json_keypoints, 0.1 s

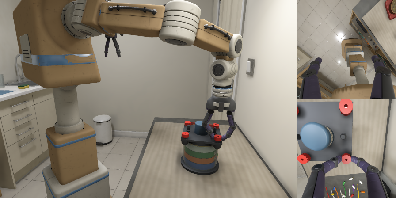R 331 -577 169, 1 0 -100, 51 -86 0, 18, tips 0 -18 146, 0 17 146. L 327 117 444, 0 0 -100, 0 -100 0, 126, tips 0 75 146, 0 -74 147. Base. Camera -247 -875 467, 63 73 -25, 76 -65 -2
{"right": {"points": [330.7, -576.9, 289.2, 321.7, -560.3, 169.2, 341.0, -593.2, 169.2], "thumb": [0.0, -18.0, 145.6], "index": [0.0, 16.7, 146.3]}, "left": {"points": [327.3, 117.0, 563.7, 327.0, 44.0, 443.7, 326.9, 190.1, 443.8], "thumb": [0.0, 74.6, 146.0], "index": [0.0, -74.0, 146.6]}, "base": [0.0, 0.0, 0.000]}

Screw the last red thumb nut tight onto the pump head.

{"right": {"points": [331.6, -577.1, 288.3, 325.1, -566.4, 168.3, 339.1, -587.2, 168.3], "thumb": [0.0, -19.0, 145.6], "index": [0.0, 17.7, 146.3]}, "left": {"points": [327.2, 117.0, 563.8, 326.9, 44.0, 443.8, 326.8, 190.1, 443.8]}, "base": [-0.1, 0.0, 0.000]}
